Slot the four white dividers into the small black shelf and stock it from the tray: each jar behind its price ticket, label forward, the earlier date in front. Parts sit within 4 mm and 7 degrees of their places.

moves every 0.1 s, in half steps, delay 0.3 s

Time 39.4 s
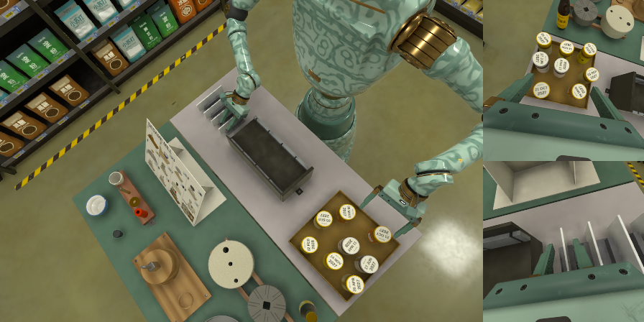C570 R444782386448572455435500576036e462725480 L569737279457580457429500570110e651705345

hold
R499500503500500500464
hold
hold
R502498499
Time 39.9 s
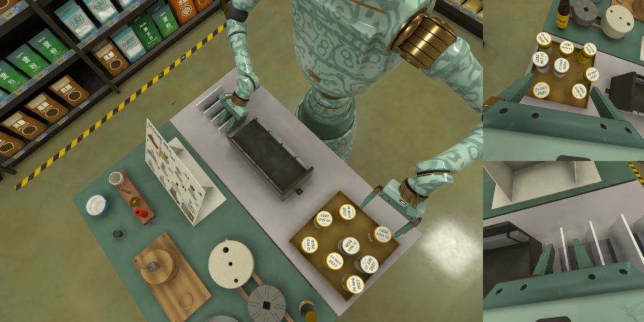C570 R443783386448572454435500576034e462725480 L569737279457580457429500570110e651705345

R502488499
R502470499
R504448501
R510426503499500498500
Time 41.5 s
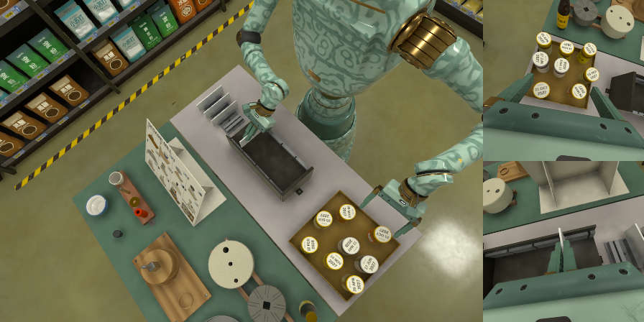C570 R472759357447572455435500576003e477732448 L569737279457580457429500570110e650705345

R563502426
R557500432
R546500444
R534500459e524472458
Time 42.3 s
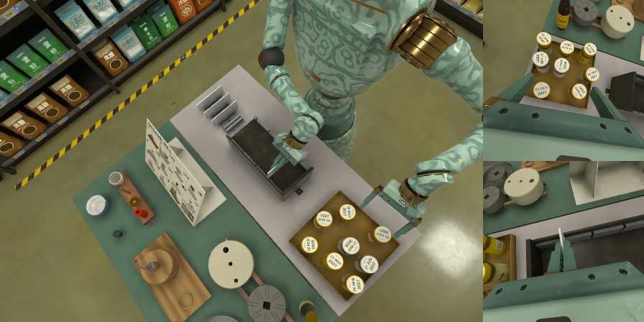C570 R494760329447572455435500576003e495722420 L570737279457580457429500570110e650705345

hold
R498500501
R492502501
R491510499501498502500
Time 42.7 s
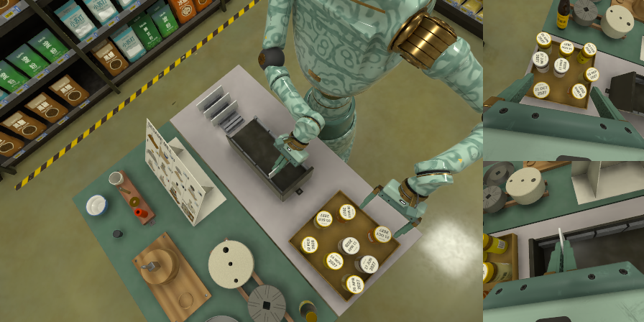C570 R495760329448572455435501576003e495722420 L569737279457580457429500570110e650705345

R496518499
R498522501500500500500
R499524503
R501526502
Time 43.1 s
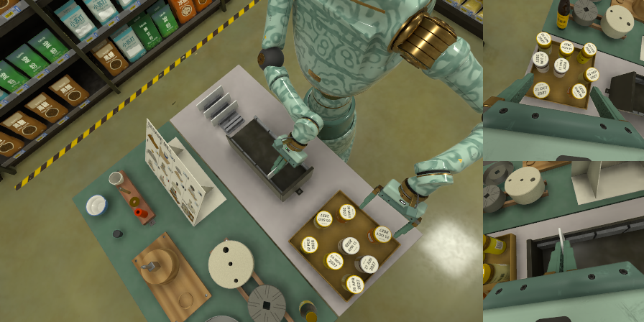C570 R493762329447572455435500576003e494722420 L569737279457580457429500570110e650705345

R500528500
R500522500
hold
hold
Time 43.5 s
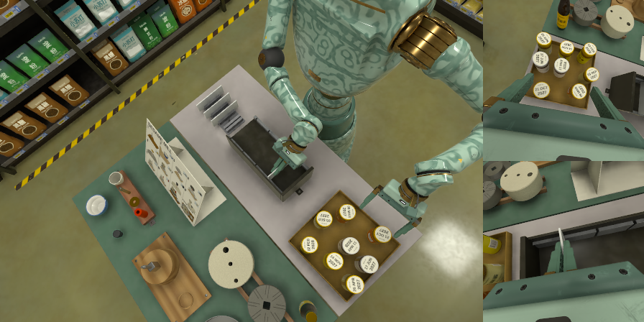C570 R493768329447572455435500576003e495722420 L569737279457580457429500570110e650705345

hold
R500512500
R500522500
R500516500
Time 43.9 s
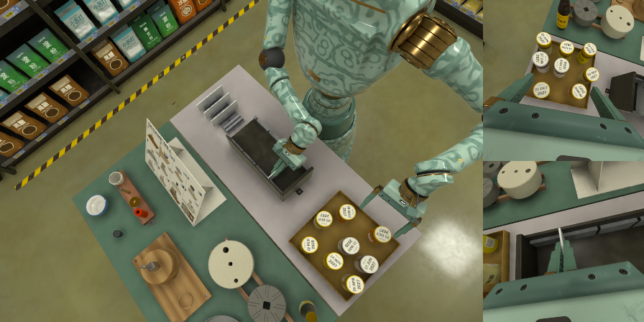C570 R493769329447572455435500576003e495722420 L569737279457580457429500570110e650705345

hold
hold
R501510502
R501504502
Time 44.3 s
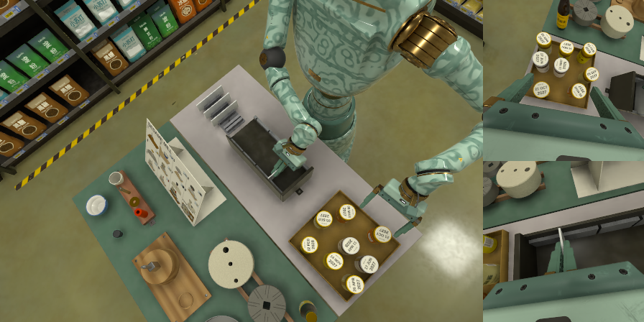C570 R493770329447572455435500576003e496722420 L570737279457580457429500570110e650704345

hold
hold
hold
R500500500
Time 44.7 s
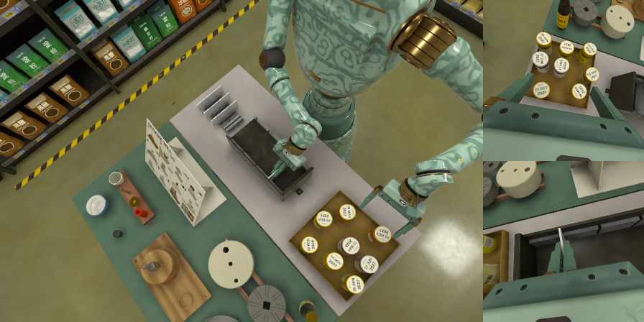C570 R493770329447572455435500576003e495722420 L569737279457580457429500570110e650705345

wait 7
R500500500500500500533
hold
hold
hold
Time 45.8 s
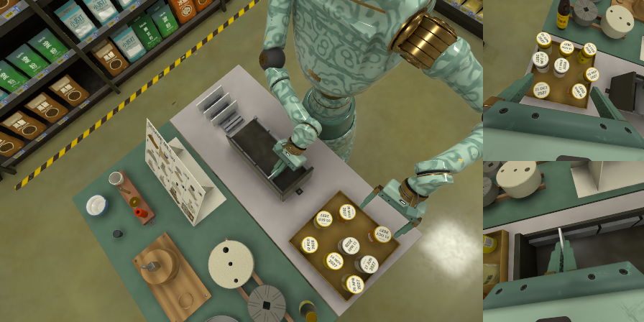C570 R493770329447572455435500576020e495722420 L569737279457580457429500570110e650705345

R501494502
R504478507
R508462512499500498500
R511442520
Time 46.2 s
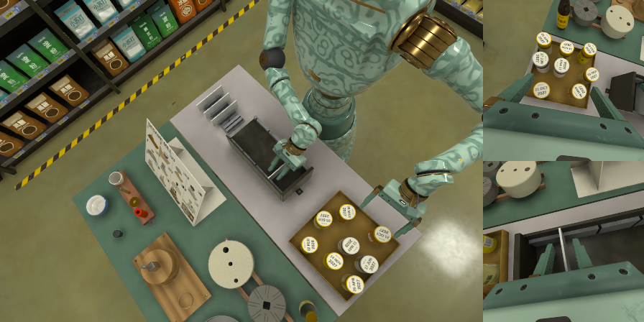C570 R493770329447572455435500576036e495722420 L569737279457580457429500570110e650705345

R504434530
R475460551
R447494569502502499500
R435510575
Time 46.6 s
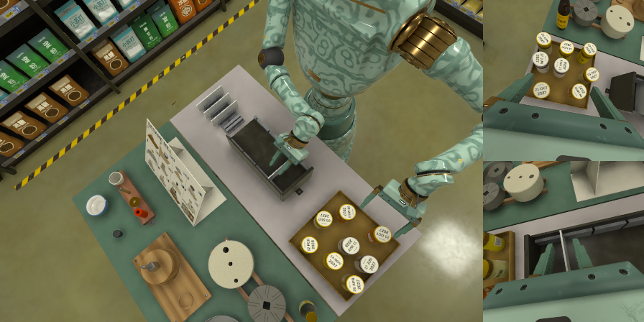C570 R495758333448572454435501576036e494725423 L569737279457580457429500570110e650705345

R434514578
R434516578
R435516577
R435516575
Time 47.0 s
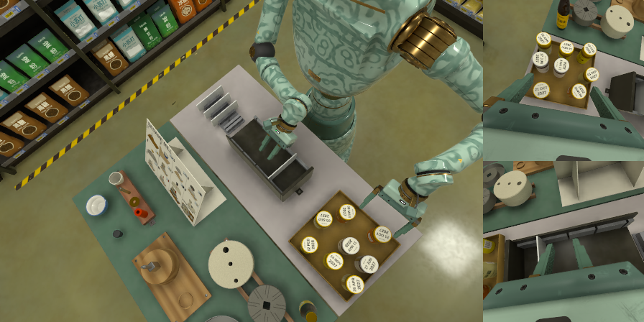C570 R483759349448573455435501576036e484731439 L569737279457580457429500570110e650705345

R435518575
R435520575502500499500
R435520575
R437522574
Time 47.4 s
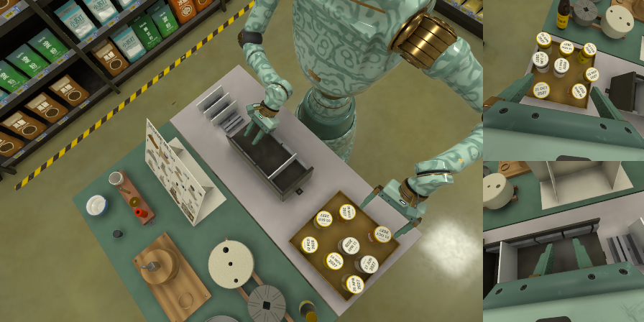C570 R468762365448573455435501576036e472732457 L569737279457580457429500570110e650705345

R437522576
R439522574
R440522571
R446520565
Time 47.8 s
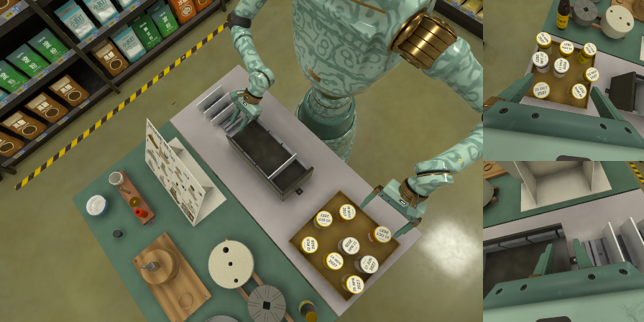C570 R454767382449573455435501576036e463726476 L569737279457580457429500570110e650705345

R454518556
R464514542502500499500
R474510530
R486504515
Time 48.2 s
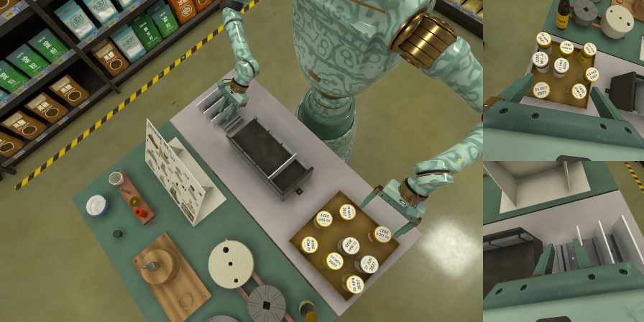C570 R442771396449573455435501576036e458719490 L569737279457580457429500570110e650705345

hold
hold
R500502500
R497512497
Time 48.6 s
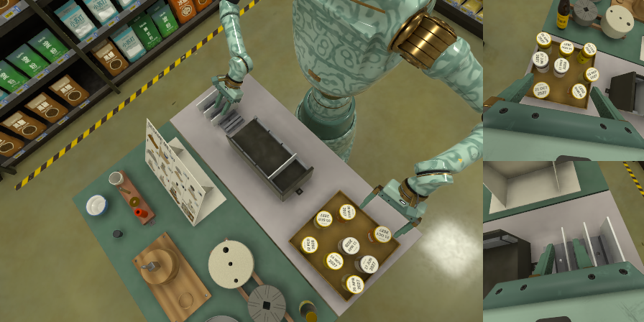C570 R439773400449574456435500576036e457716494 L569737279457580457429500570110e650705345

R491524492
R486532490
R487536487
R488532489
